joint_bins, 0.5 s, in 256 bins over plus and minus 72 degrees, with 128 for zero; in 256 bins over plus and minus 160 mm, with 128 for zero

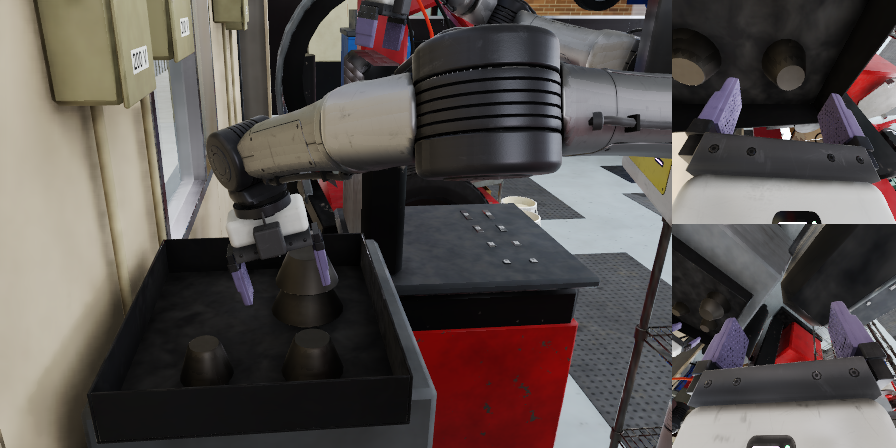R joints 103 48 -74 95 -83 106 71, 542 -272 388, 15 7 -99, -36 -93 -12, 94. L joints 101 43 -116 86 -69 79 -32, 555 282 132, -21 -7 -98, -91 -35 22, 90. Torso joints 575. Base. Camera 336 876 467, 23 -90 -38, -97 -25 0

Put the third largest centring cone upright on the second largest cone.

128 128 128 128 128 128 128 255 123 129 126 125 131 127 120 244 128 128 128 128
